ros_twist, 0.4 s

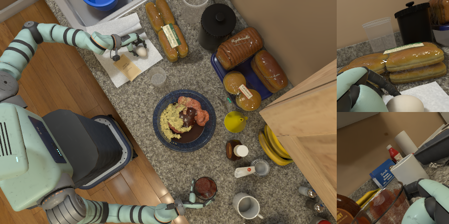R 477 -467 57, 88 47 -7, 47 -88 0, 81, tips 13 -13 101, 17 83 106, 3 78 106. L 583 169 29, 30 -46 -84, -94 -26 -20, 27, tips 12 -4 104, 19 -53 106, 5 -33 54. Camera 440 -247 1144, 7 10 -99, 83 -55 0

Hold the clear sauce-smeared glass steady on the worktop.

right_twist: {linear: {x: 0.001, y: 0.000, z: -0.001}, angular: {x: 0.00, y: 0.00, z: 0.00}}
right_gripper: {position: 0.061}
right_thumb: {thumb_x: 0.000, thumb_y: 0.004, thumb_z: 0.000}
right_index: {index_x: 0.000, index_y: -0.008, index_z: 0.000}
right_middle: {middle_x: 0.000, middle_y: -0.006, middle_z: -0.002}
left_twist: {linear: {x: 0.000, y: 0.000, z: 0.000}, angular: {x: 0.00, y: 0.00, z: 0.00}}
left_gripper: {position: 0.013}
left_thumb: {thumb_x: 0.000, thumb_y: 0.000, thumb_z: 0.000}
left_index: {index_x: 0.000, index_y: 0.000, index_z: 0.000}
left_middle: {middle_x: 0.000, middle_y: 0.000, middle_z: 0.000}
